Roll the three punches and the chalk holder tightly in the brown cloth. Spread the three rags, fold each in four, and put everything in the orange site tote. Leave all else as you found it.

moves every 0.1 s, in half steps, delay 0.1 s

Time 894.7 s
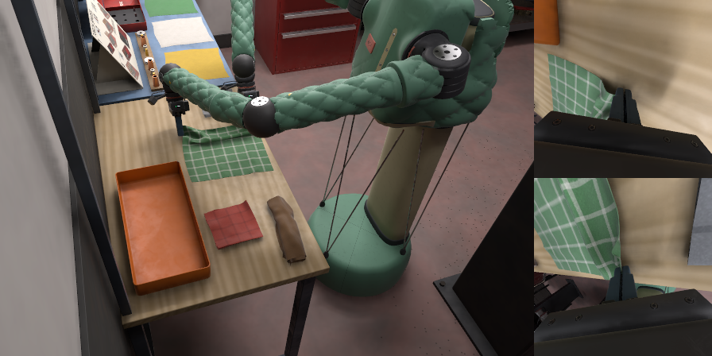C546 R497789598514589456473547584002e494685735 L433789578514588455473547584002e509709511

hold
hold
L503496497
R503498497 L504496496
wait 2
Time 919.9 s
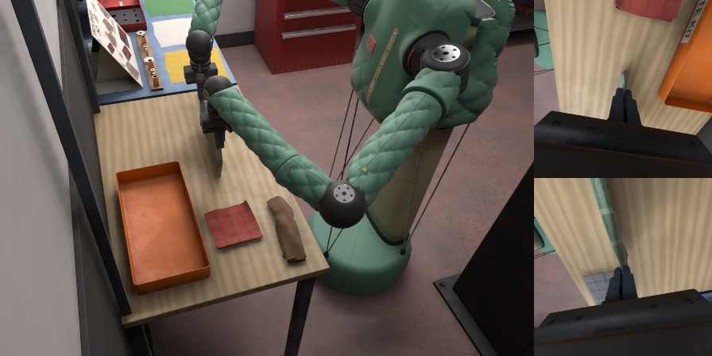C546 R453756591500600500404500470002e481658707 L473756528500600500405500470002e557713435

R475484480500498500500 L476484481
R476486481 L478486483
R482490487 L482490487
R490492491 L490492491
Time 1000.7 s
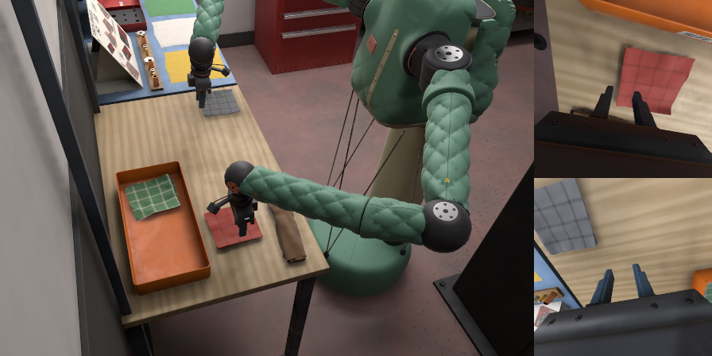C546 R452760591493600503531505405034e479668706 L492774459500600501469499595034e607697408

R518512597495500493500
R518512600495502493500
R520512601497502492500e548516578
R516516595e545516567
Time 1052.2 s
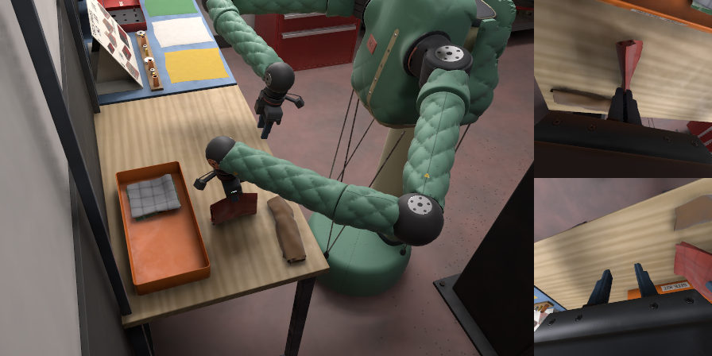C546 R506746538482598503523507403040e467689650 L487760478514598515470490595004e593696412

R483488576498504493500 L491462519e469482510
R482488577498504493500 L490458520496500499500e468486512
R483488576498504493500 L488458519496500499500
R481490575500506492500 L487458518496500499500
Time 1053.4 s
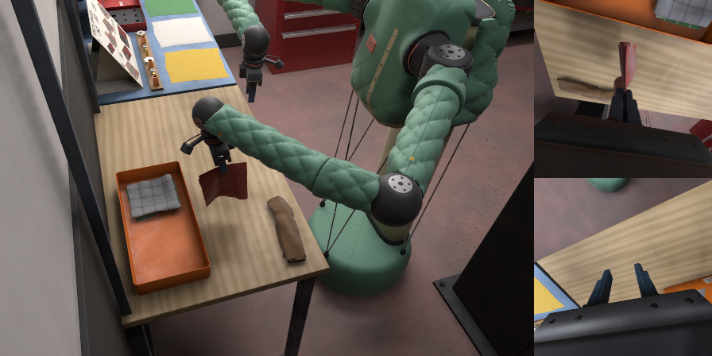C546 R496742576495600500516501401040e475690699 L479741486515599507470497595004e580688417

hold
L503496503
hold
L504496504
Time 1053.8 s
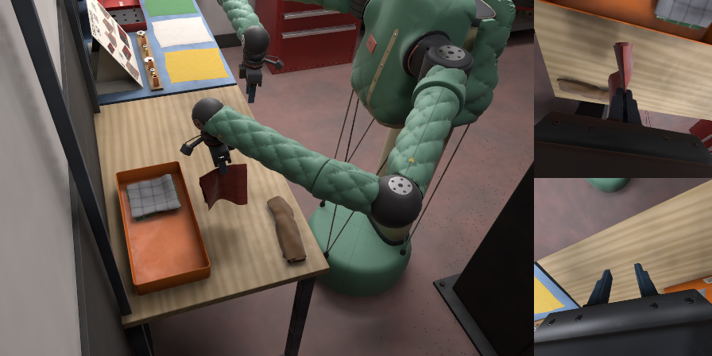C546 R496742576494600501516502401040e475690699 L479742486515599507470497595004e580688417

L503496503
hold
hold
hold
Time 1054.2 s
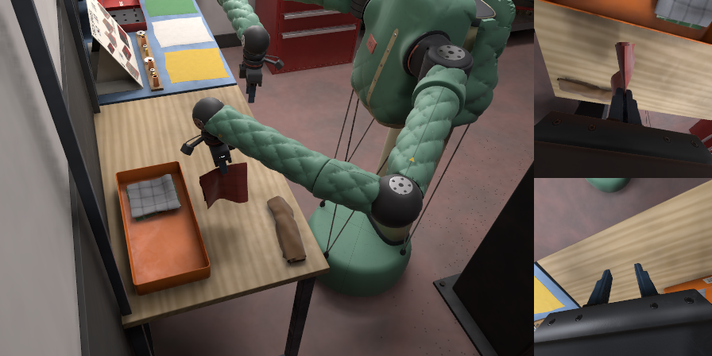C546 R496742576494600501516502401040e475690699 L479742486515599507470497595004e580688417

hold
hold
R496496529500502497500 L492486512497500500500
R489496554500504494500 L484478521
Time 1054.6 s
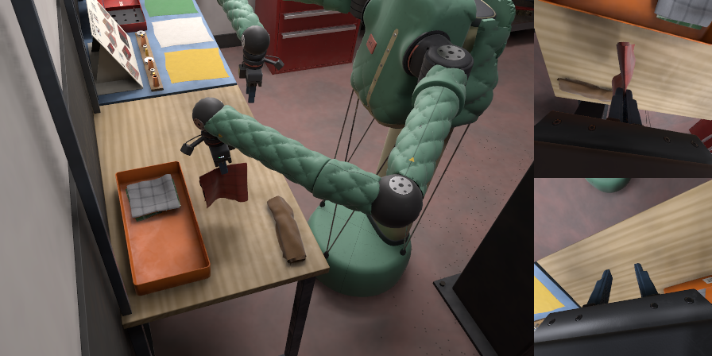C546 R496742576495600501516502401040e475690699 L479742486515599507470497595004e580688417

R482496568498504493500e530500575 L477476528496500499500
R484496563498504493500 L476480530496500499500e453488525
R485496556500504494500 L472484531
R487498550500504497500 L469486531499500501500
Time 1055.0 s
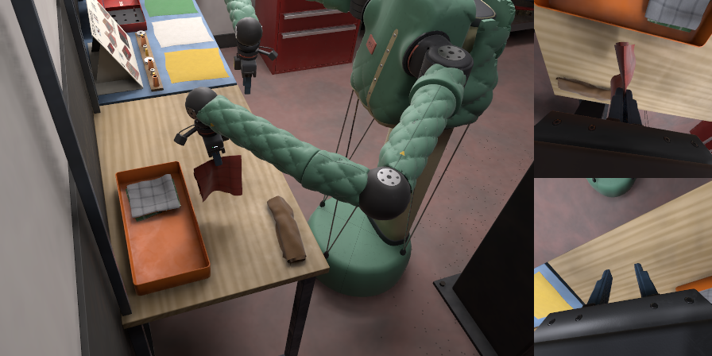C546 R493741589499600500513500401040e481689713 L474738491515599505470500595004e574686420

R486498549 L462490536
R485496546500502500500 L458490540
R485496546500504500500 L451490545499500501500
R487498545 L447490550
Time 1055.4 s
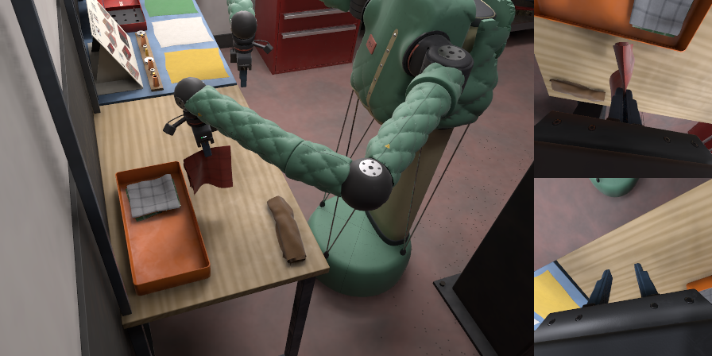C546 R489742599500600500511500401040e487689724 L466736499515599505470500595004e565685426

R487498545501504501500 L442490553e431500553
R487496542 L441492554e429496558
R487496539500502500500 L439492553
R485498538500504500500 L438494552
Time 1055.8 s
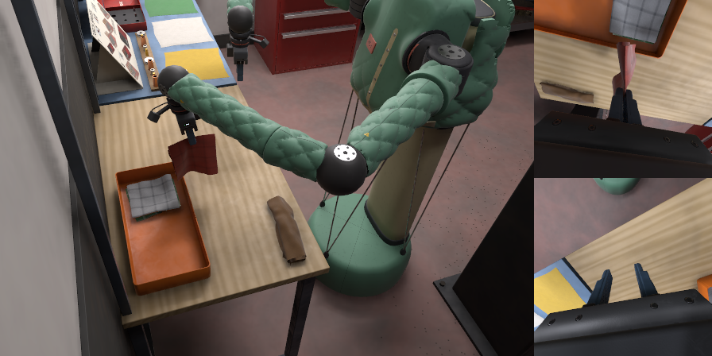C546 R486742608500600500509500400040e493689733 L453735510515599504470500595004e552684435

R488496535 L438492552500500503500
R488496532500504500500 L437494549
R488496532 L439494547e436498571
R488498532500502500500 L440496546499500501500
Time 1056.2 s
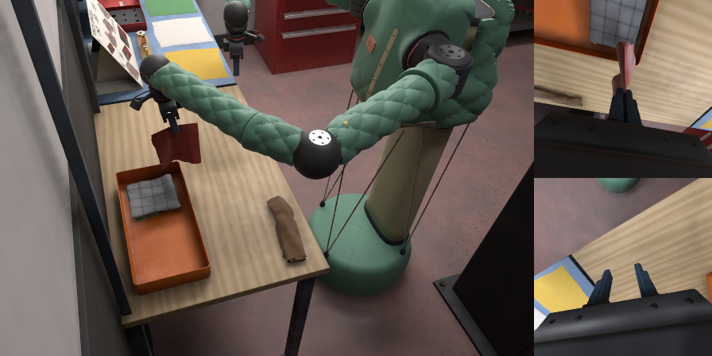C546 R482742616501600500506500400040e498689740 L439734521514599504470500595004e539684447

R489496530501502501500 L441494544
R487498529501504501500 L445498540
R486496528e514498515 L448506537
R484496526e514496518 L449518532
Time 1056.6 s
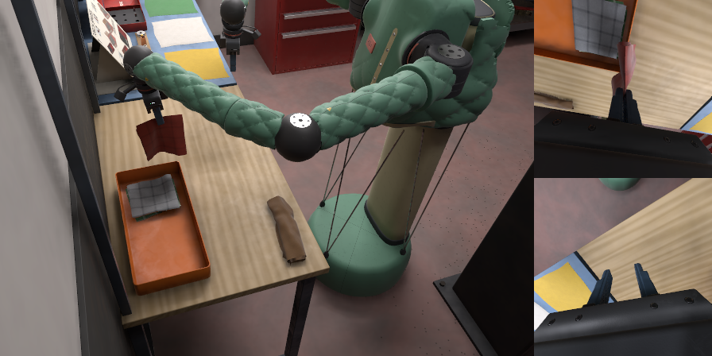C546 R479742622500600500504500400040e503689745 L427734530514599504470501595004e529683460

R481496524e511498512 L451530531e454518575
R480498519e506506505 L451538528
R480496517e503498503 L453536525
R484498515e501500501 L462542522
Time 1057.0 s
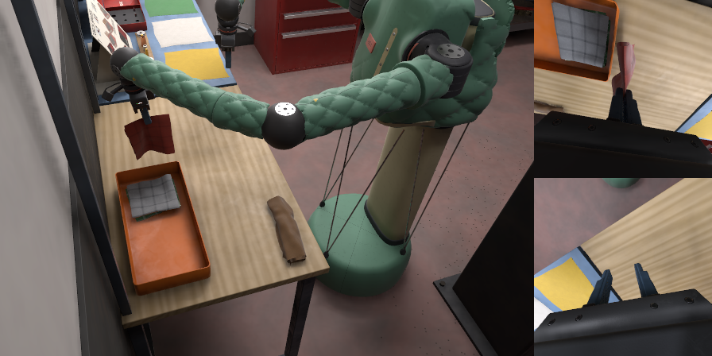C546 R474741627500600500504500400040e506688749 L415741537514599504470500595004e521685472

R488496511 L471534517
R493494505 L482516511
L495508503
hold
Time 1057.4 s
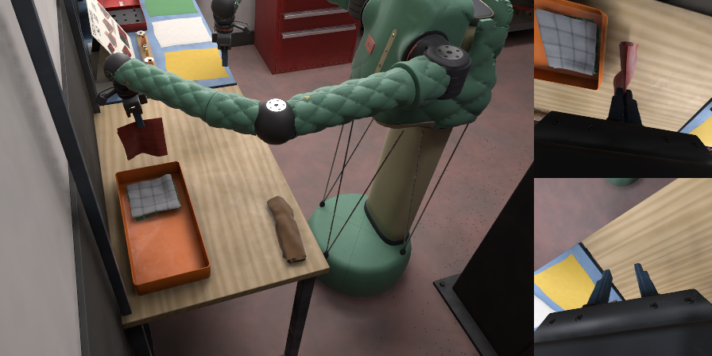C546 R472742630500600500504500400040e508687750 L409748540514599504470501595004e517689481

L504496498
hold
hold
hold
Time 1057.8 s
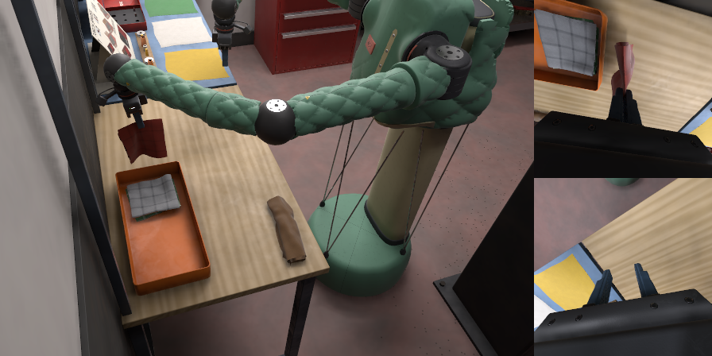C546 R472742630500600500504500400040e508687750 L409748540514599504470500595004e517689481

hold
hold
L504496496
R504496496
